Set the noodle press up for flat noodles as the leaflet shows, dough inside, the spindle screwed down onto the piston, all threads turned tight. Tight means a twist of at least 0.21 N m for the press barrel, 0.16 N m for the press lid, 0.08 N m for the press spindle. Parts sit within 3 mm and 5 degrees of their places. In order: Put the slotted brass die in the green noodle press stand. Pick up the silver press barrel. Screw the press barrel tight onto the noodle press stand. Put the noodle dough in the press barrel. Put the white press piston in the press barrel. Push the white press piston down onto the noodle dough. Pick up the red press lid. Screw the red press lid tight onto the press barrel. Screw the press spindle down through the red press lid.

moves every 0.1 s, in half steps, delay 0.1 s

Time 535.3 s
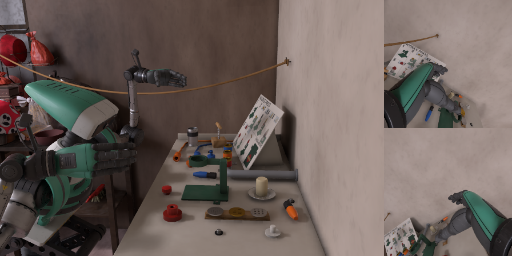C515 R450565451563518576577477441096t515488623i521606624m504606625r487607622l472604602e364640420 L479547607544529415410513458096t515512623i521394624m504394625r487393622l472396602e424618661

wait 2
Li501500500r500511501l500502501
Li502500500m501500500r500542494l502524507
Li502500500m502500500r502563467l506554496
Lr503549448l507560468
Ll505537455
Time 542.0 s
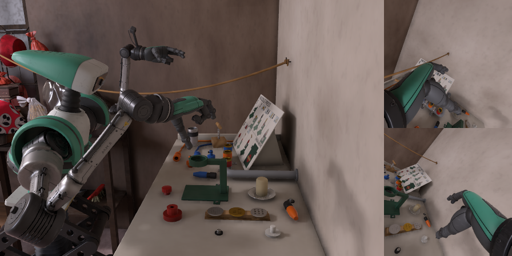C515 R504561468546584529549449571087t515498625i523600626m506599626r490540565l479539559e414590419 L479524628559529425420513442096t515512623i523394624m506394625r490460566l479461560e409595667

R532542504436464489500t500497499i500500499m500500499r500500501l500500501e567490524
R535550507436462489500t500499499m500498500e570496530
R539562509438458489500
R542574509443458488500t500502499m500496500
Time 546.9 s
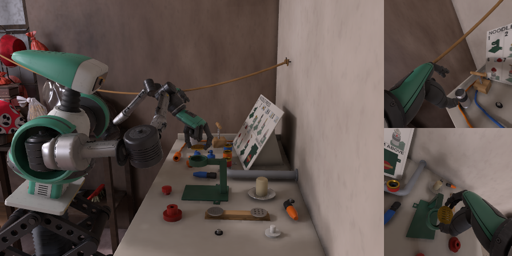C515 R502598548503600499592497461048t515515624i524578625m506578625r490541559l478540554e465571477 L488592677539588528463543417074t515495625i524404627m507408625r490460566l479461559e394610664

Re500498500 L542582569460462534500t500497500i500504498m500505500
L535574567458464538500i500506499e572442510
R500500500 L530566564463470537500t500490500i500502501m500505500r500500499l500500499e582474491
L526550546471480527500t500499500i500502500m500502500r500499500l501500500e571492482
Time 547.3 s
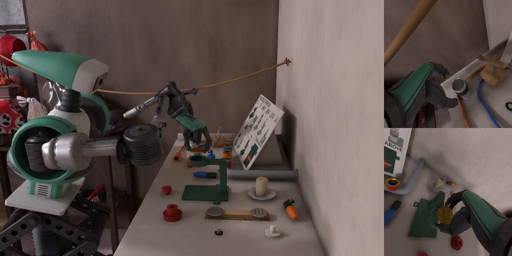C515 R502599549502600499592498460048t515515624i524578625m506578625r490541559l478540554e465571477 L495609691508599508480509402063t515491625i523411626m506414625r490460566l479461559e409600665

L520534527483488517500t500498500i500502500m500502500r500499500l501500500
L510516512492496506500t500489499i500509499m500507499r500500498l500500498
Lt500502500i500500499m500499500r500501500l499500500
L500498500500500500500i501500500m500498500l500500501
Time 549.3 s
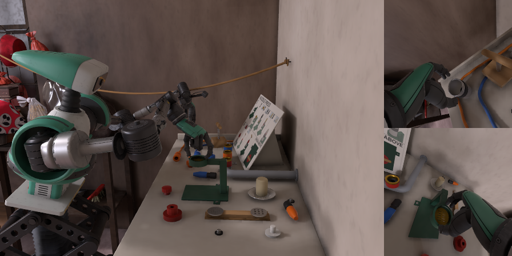C515 R502604548502600499592498460058t515510624i524583626m506583625r490541561l478540557e464567475 L498615694500600500485500401061t515491625i523415625m506415625r490460566l479461560e416601663

R500478500r500500502e495472504 L508526501t500496500i500502500m500502500
R500474500r500500502l501500501e494470502 L504528502t500499500m500501500
R498474501r500500502l501500501e494474500 L500520500t500495500i500506500m500506500
R500476500r500500502e494476500 L500510500t500490500i500511500m500511500
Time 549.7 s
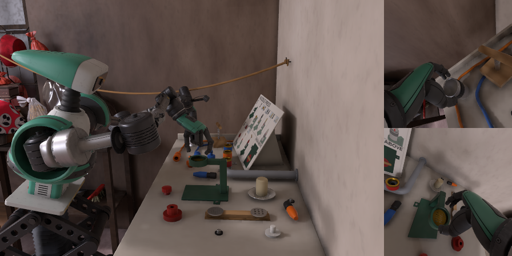C515 R502599549502600499592498460058t515510624i524583626m506583625r490541564l478540558e463560475 L499621694500600500485500401056t515489625i523418625m506417625r490460566l479461560e415602662

R499486498l500499501 Lt500489500i500511500m500512500
R499494498r500499501 Lt500498500i500499500m500499500
Rr500499501 Lt501488498i499503499m500502498r500500498l500500498
Rl501500500 Lt501478496i499508498m500507497r500500497
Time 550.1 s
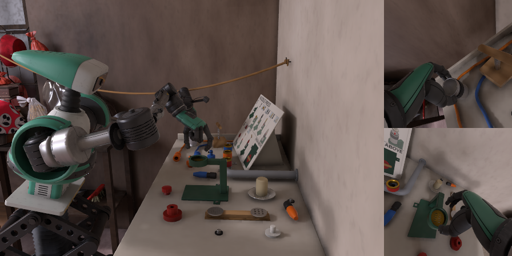C515 R502597548502600499592498460058t515510624i524583626m506583625r490540565l478539559e462559475 L499621694500600500485500401048t515485625i524422625m506422625r490460565l479461559e415603662

Rt500501500i500499500 L500498500t502477495i499511498m499510497r500500497l501500497
R502492490502500496500e493488482 L499486498t502475495i499514498m499514497r500500497
R508486475505498490500t500502500m500498500e485476463 L496468493502502499500t502476495r500500497l501499497
R520486444511494473500t500504500i500498500e473484421 L491450461502510499500r500500497
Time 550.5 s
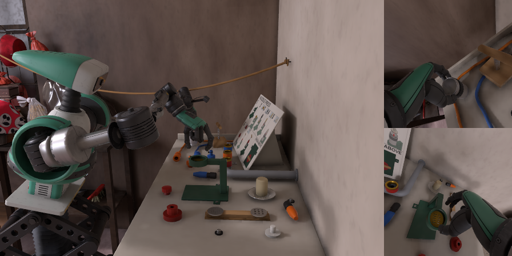C515 R503596546505600501592495461057t515511624i524583626m506582625r490540566l479539559e461556471 L499619694500600500484500401046t515484624i524423625m506423625r490460562l479460556e415602663

R534490414518490450500t500501500i500499500m500499500e459512380 L484440422500518500500r500500497l500500498
R547498400518488438500t500502500i500499500m500499500e449534371 L483436396500524500500r500500497l500500498
R557504400511488433500t500509499i500495499m500495499r500500499l500500499e440542383 L488432387500528500500e504480505
R566510405499488449500t499503500i500496500m500496500r500500501l500500501e444538409 L494434385500530500500r499499498l500499498e503446516
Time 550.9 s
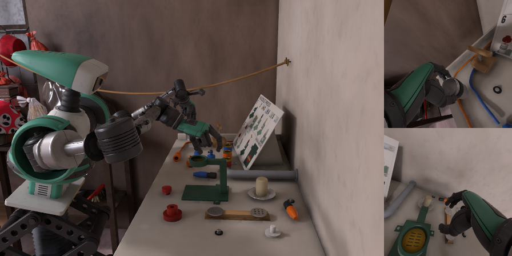C515 R516594527546588514585461466050t516515624i524580625m506580625r490540566l479539559e450561446 L496605674501600501468501405046t515484624i524424625m505423625r491460558l479460553e415599664

R576516407487490472500t500501500i500499500m500499500r500500501l500500501e454530437 L497436385498530501500e501424520
R584522408480492486500t500508500i500496500m500496500r500500499l500500499e464524457 L501438387498530501500e510420512
R584528408478492490500t500503500m500497500r500500499l501500500e471520469 L505438386497530500500r500498499l500499499e524424501
R582540408481492496500t500504500i500495500m500496500r500500501e479518478 L509440383497532500500e536434490
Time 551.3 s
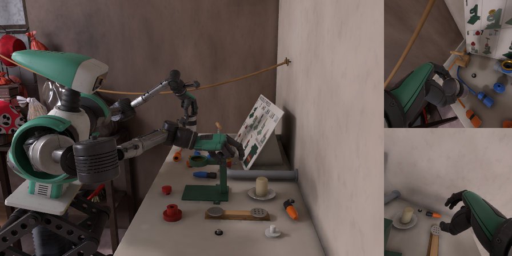C515 R534599507558581508580444478038t515522624i524575625m506575625r490540565l479539559e442567435 L497592649501600501448501415046t515484624i524424625m505423625r490459557l478459552e418583666

R580548409480492504500t499500500i500500501m501500500r500500501l500500501e488514486 L513442382498532501500e546440480
R577552414482492528500t500508499i500497500m500497500r500500499l500500499e504496505 L516446382498530501500e552442472
R572556418485496554500t500502500i500496500m500497500r500500499l500499500e525490523 L517450384497530500500e554452465
R562556427492496565500t500503500i500494499m500496500r500500501l501500500e542496540 L518458385499530498500e556458458
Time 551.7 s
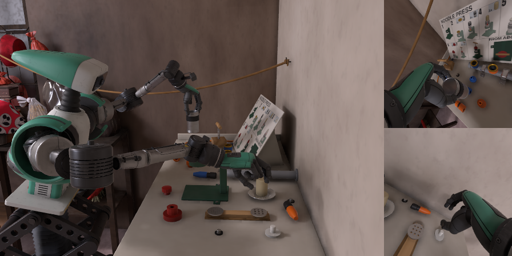C515 R550611488540592499591460489031t515526624i524571625m506572625r490540565l479539559e443567435 L500581623500600500430500429046t515484624i524424625m505423625r490458556l478458551e429571660

R550562435497496568500i500495500m500496501r500500501 L519464382499528498500e554450452
R534554456501496554500m500496500 L517468378500526500500e545438451
R514542480502496530500t500504500m500498500r500500499l500500499 L514474373498526501500
R502530493500498513500t501512498i499495499m500495498r500500497l500500498 L510482372497524500500e528426440
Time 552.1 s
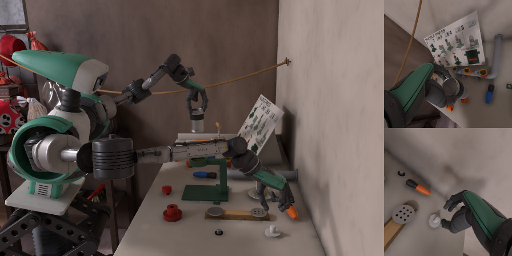C515 R555624478502600500600498494025t515527624i524567625m506568625r490540566l479539559e452570445 L504575597500600500417500445046t515484624i524424625m505423625r490458556l478458551e440561649

R502506499t500501500i500498500m500498500r500501500l499500500 L507486371499522498500e517412439
R498498501500500500500t500496500i500501500m500500501r500500501l500500501 L498490374499520498500e527444433
R498498501t499494501 L497502372499520498500e541476424
Rm500501500 L496512375499518498500e541488421
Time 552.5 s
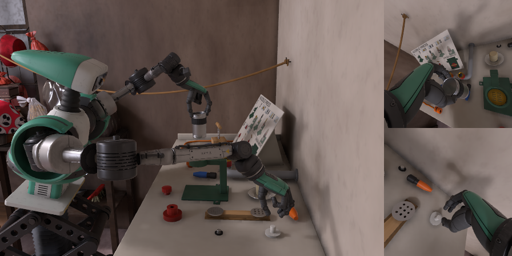C515 R556625478500600500600500494022t515529624i524565625m506566625r490540566l478539559e453570446 L505573572500600500410500457046t515484624i524424625m505423625r490458556l478458551e445548638

L493518383500514500500e535494423
L489520412497510500500e525500442
L491524452499506498500e514506473
L496518483499504498500e506506492
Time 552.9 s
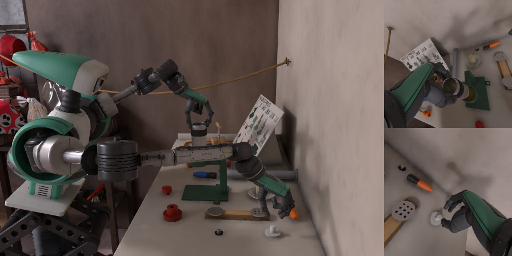C515 R556625478500600500600500494025t515527624i524566625m506567625r490540566l479539560e453570446 L504579549500600500406501466046t515484624i524424625m505423625r490458556l478458551e453547621

Le502502499
hold
Lt501475495m501512497r500499499
hold
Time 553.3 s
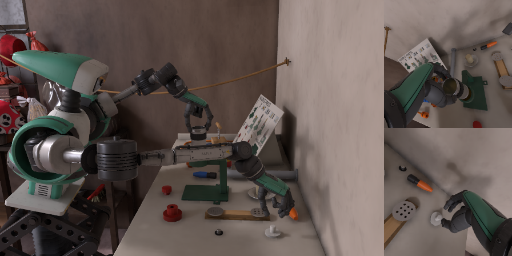C515 R556625478500600500600500494025t515527624i524566625m506567625r490540566l479539560e453570446 L504580549501600500406500467046t515484624i524424625m506423625r490457556l478458551e453547621

hold
hold
R497498500 L497498503
hold
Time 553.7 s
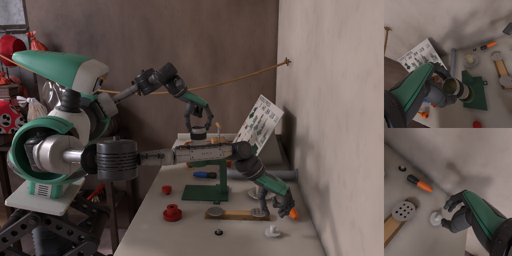C515 R556625478500600500600500494025t515527624i524566625m506567625r490540566l479539560e452570446 L504580549501600500406500467046t515484625i524424625m507423625r490457556l478458551e453547621

hold
hold
L496508501
L493518501502500499500
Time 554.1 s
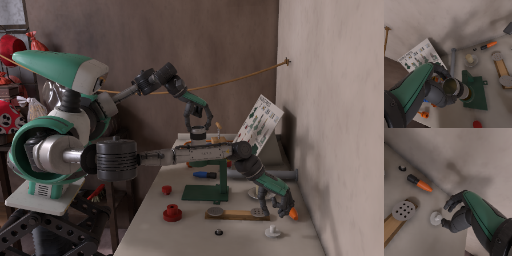C515 R556625478500600500600500494025t515527624i524566625m506567625r490540566l479539560e452570446 L504580549501600500406501467046t515484625i524424625m507423625r490457556l478458551e453548621

L496522501
L497518500
L499512498
L499510498
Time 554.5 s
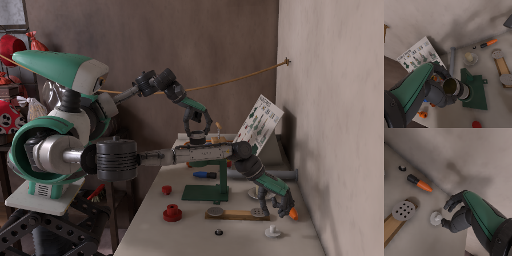C515 R556625478500600500600500494025t515527624i524566625m506567625r490540566l479539560e452570446 L503585549501600500406501467046t515484625i524424625m507423625r490457556l478458551e453550622

L498508501
L498504501
hold
hold
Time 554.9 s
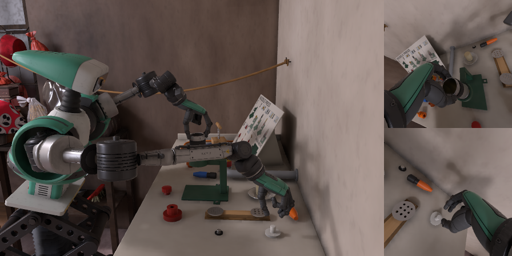C515 R556625478500600500600500494025t515527624i524566625m506567625r490540566l479539560e452570446 L503587549501600500406501467046t515484625i524423626m507422625r490457556l478458551e454550622

L498498501t502476494i497514497
hold
L498498501500506500500
L498498501500538500500
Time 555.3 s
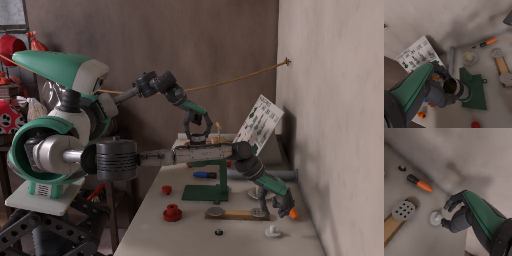C515 R556625478500600500600500494025t515527624i524566625m506567625r490540566l479539560e452570446 L503587549501600500405501469046t516484624i523423625m507423625r490457556l478458551e454551623

L498500501500576500500e483526564
L497500503500602500500
L498500501500612500500e477542566
L498500501499608498500t499476495
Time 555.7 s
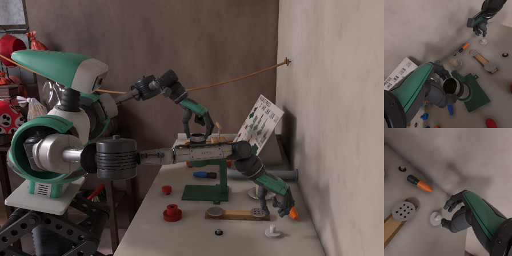C515 R556625478500600500600500494025t515527624i524566625m506567625r490540566l479539560e452569446 L503587549500600501407500536046t517484624i523423625m506423625r490457556l478458551e450558636

L501500502499592498500t499482497i499511499m500510498
L514500507500552500500t500494499i500504499m500503499
L531500508500512500500t501500500i500499500m500499500
L552500500498494501500t498500500i499498500m500497500
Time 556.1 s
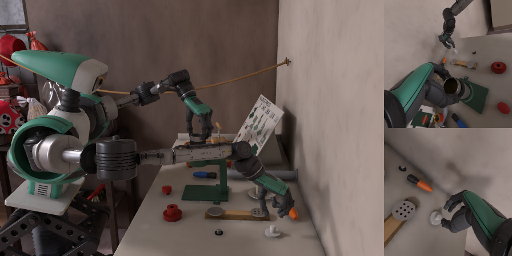C515 R555625478500600500600500494025t515527624i524566625m506567625r490540566l479539560e452569446 L505587550501600501429500571049t520488624i523424625m506424625r490457556l478458551e450564639

L564502483498490501500
L550502457500488500500t499494500i500497500m500497500e526486450
L524502438500488500500t503494500i500496500m500496500e525482445
L486500436500486500500t508494500i500497500m500497500e515484462
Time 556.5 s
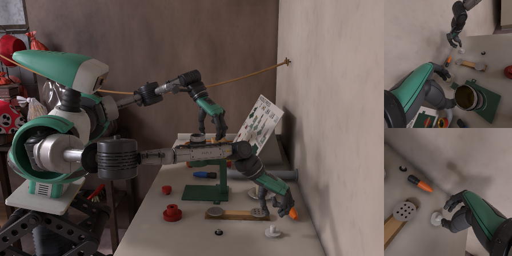C515 R556625478500600500600500494025t515527624i524566625m506567625r490540566l479539560e453570446 L516588544500600501424500565056t507491624i523420625m507419625r490457556l478458551e455562629

L456500451500484500500t513496500i500499500e503484485
L436500480500484500500
L436500517500482500500t513512501
L460500552498482501500t506514501
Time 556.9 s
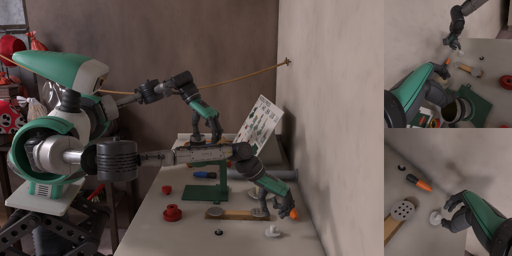C515 R555625477500600500600500494025t515527624i524566625m506567625r490540566l479539560e452570446 L506587539501600501418500557049t523482623i523418625m507418625r490457556l478458551e454559630

R501498504 L491502567498482501500t501511501
L523504559500482500500t496505500r500501501l500500501
L546502539501482502500t494502500
L560500509501482502500t493497500r500500501e512494477
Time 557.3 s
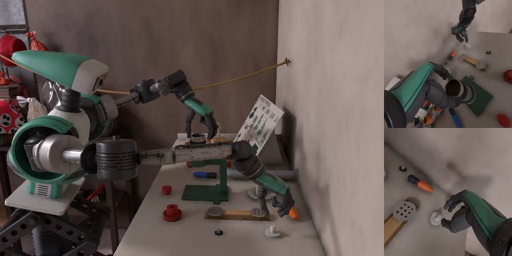C515 R555625478500600500600500494025t515527624i524566625m506567625r490540566l479539560e452570446 L509588552500600500411500545065t523498624i523418625m507418625r490458556l478458552e450560637

L561500480500482500500t493493500e521486456
L538500452500482500500t499490500
L507502437500482500500t506490500
L471500444499480498500t512493501
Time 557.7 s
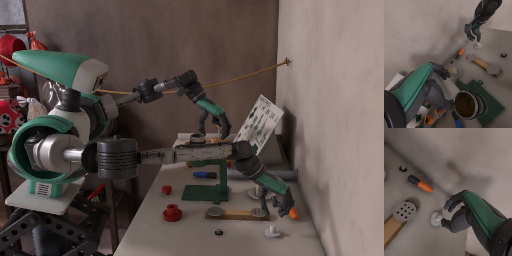C515 R556625479500600500600500494025t515527624i524566625m506567625r490540566l479539560e453570447 L518588546500600500406500534054t502487622i523418625m507418625r490457557l478458552e454558628

L441500461499480498500t515499502
L433502499500480500500t514511502
L443502535501480502500t508517502
L473502562501482502500t502516501e478494542
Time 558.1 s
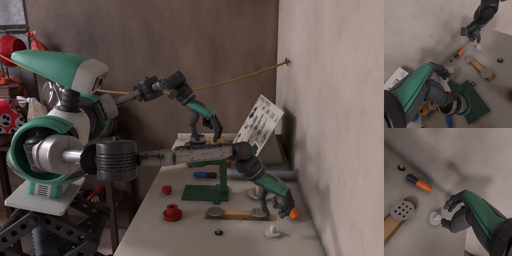C515 R555625477500600500600500494025t515527624i524566625m506567625r490540566l479539560e452569446 L508588542501600500403501522047t523480623i523418625m507418625r490457557l478458552e454556627

L503504568500482500500t497512500e476498543
L534502553500482500500t496505500
L556500529501484502500t495499500
L560500497501484502500t494493500
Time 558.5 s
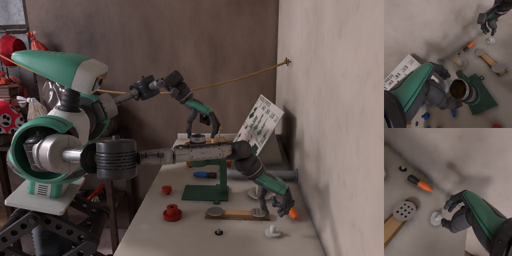C515 R555624478500600500600500494025t515527624i524566625m506567625r490540566l479539560e452570446 L511588555500600500400500508069t518503624i523418625m507418625r490457557l478458552e451556634

L553502466500484500500t499488500
L523502441499484498500t507488500
L487500432500484500500t513492500
L454502445500484500500t516501501e509482467
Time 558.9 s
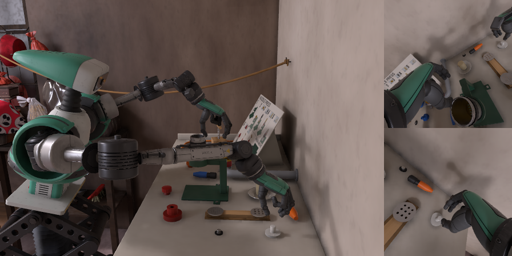C515 R556625478500600500600500494025t515527624i524566625m506567625r490540566l479539560e453570447 L518588547500600500400500498044t510477622i523418625m507418625r490457557l478458552e455555623

L431504471500484500500t514512502e497482490
L430504504500486500500t506515502
L445502528500488500500t497501501i501502500m500503500r500502509l501503508
L470500530500490500500t493495501i501508500m500508500
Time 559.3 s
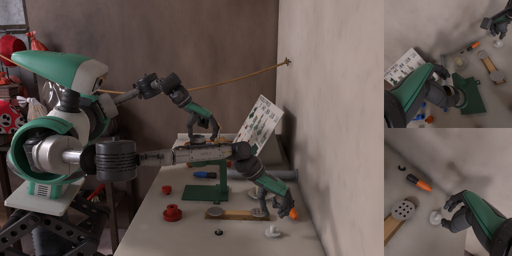C515 R555625478500600500600500494025t515527624i524566625m506567625r490540566l479539560e452570446 L504589546501600500401500488054t523488624i523419625m507418625r490458559l478460554e454552624

L489500525500492500500t493494500i501511500m500511500
L498498513t495500500i500505500m499500500
L498500507501498502500t496494499i499501499m499501499
L498500504t499483498i499505499m500505498r500500498l500499498
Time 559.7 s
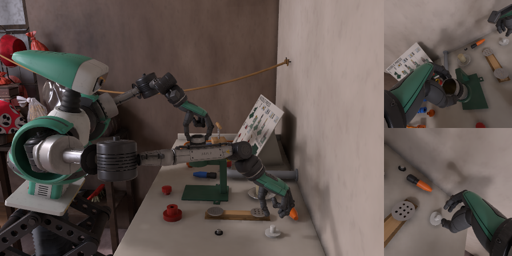C515 R556625478500600500600500494025t515527624i524566625m506567625r490540566l479539560e452570446 L503589549501600500401501484049t517487624i524424626m506422626r490459566l479461560e453552627

Lt502475495i498510498m500511497r500500497l501500497
L500498503500502500500t502474495i498513498m500512497l501500497
L501498502500514500500r500500497l501500497
L501500502500526500500r500500497
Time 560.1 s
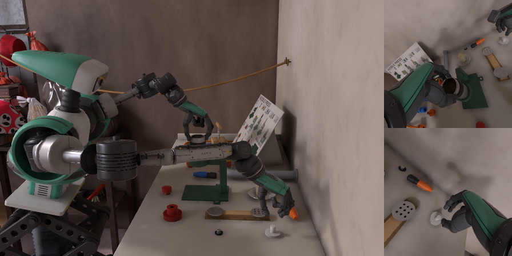C515 R556625478500600500600500494025t515527624i524566625m506567625r490540566l479539560e452570446 L503589549500600500401500488046t519484624i524424625m506423625r490459562l479461556e452553628

L500500503500538500500t500474494l500500498
L500498500502548499500r500500497l500500498e489512530
L500498500502552499500
L500498500500552500500i499514497r500499497l500499498
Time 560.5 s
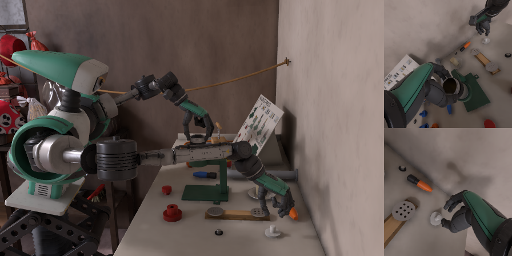C515 R556625478500600500600500494025t515527624i524566625m506567625r490540566l479539560e452570446 L503589549500600501402500521046t519484624i524423625m506423625r491460559l479461554e450556634

L500498500500552500500
L500498500499552498500
L500498500499550498500r499499499l500499499e493518519
L500498500500550500500
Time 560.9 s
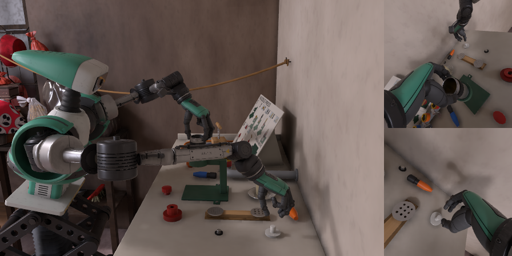C515 R556625478500600500600500494025t515527624i524566625m506567625r490540566l479539560e452570446 L503589549500600500415500552045t519484624i524424625m506423625r491459557l479460552e449560638

L500498500500550500500
L499498498498552501500r500499499l500499499
L499498498500560500500
L499498498499566498500
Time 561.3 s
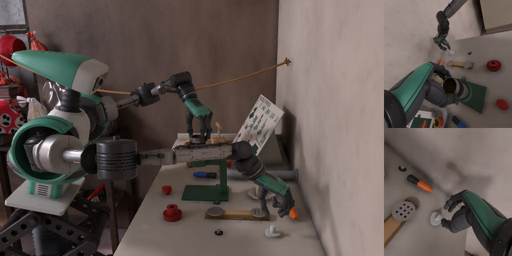C515 R556625478500600500600500494025t515527624i524566625m506567625r490540566l479539560e452570446 L503589549500600501446499584045t519484624i524424625m506423625r490457556l478458551e450566639

L499498498499556498500e513514484
L499498498499540498500
L497498500500532500500
L497498500500532500500
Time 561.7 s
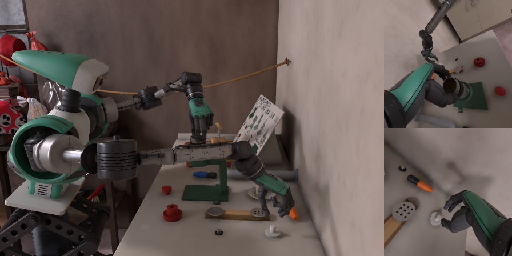C515 R556625478500600500600500494025t515527624i524566625m506567625r490540566l479539560e452570446 L503589549500600500478500598045t518484624i524424625m506423625r490457556l478458551e452569636

L499498498500532500500
L499498498500530500500
L497498500500530500500
L497498500500530500500t502475494i497514497
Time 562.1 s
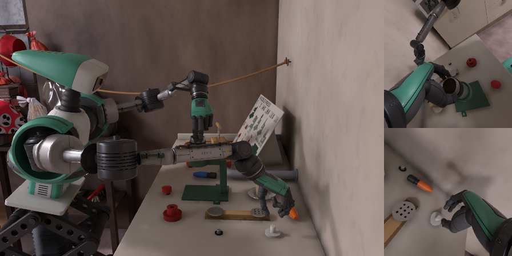C515 R556625478500600500600500494025t515527624i524566625m506567625r490540566l479539560e452570446 L503589549500600500502500600045t518484624i524424625m506423625r490457556l478458551e455570631

L499498498500530500500
L499498498500490500500
hold
L498498501
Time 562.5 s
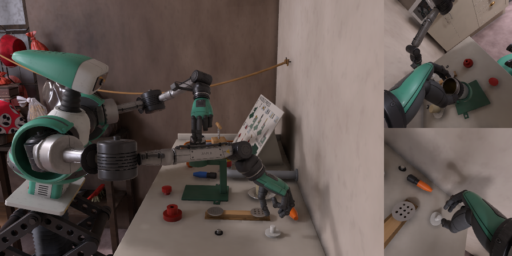C515 R556625478500600500600500494025t515527624i524566625m506567625r490540566l479539560e452570446 L503589549500600500503500600046t519484624i523424625m506423625r490457556l478458551e455571631

hold
hold
L497498500500496500500t501485498i499507499m500506499
L499498498500488500500t500499500i500501500m500501500
L500498500500464500500t500501500i500499500m500499500
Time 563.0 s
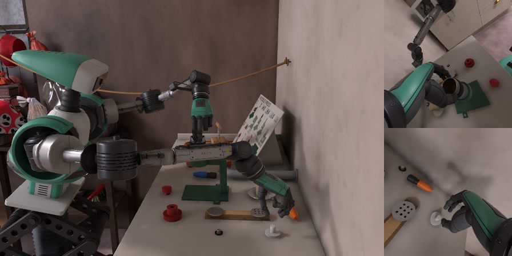C515 R556625478500600500600500494025t515527624i524566625m506567625r490540566l479539560e452570446 L503589549500600500501500600046t518485624i523424625m506423625r490457556l478458551e455571632

L500498500500438500500t500501500i500498500m500498500e477484538
L498498501500414500500t501501500i500498500m500498500
L498498501500398500500t497498500m501502500r500502510l501503509
L500500500497402500500t497499500m501505500
